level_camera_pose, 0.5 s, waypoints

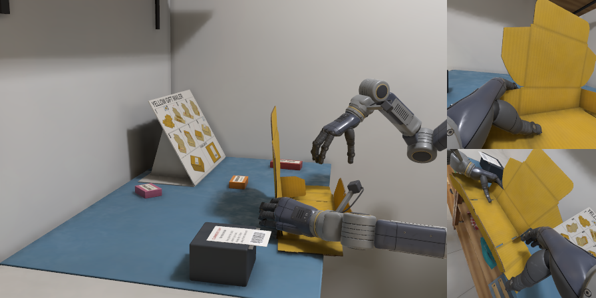R 331 318 1353, -7 100 -2, -93 -8 -35, 90, tips 15 -5 124, 21 99 125, 4 100 125, -13 100 122, -28 99 105. L 149 405 1101, -17 51 84, 88 45 -10, 64, tips 27 -2 126, 21 -74 125, 4 -87 125, -12 -85 122, -27 -87 109. Base. Camera 1253, 0 21 98, 100 -1 0
R583580588493600498407492465090t500500500i500500500m500500500r500500500l500500500 L537601525483551584588545490064t500500500i500500500m500500500r500500500l500500500 B500500500

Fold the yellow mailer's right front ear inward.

R602587592494600497410493457090t500501500l500501500 L538606527481553583587549489074t466511494i500502500
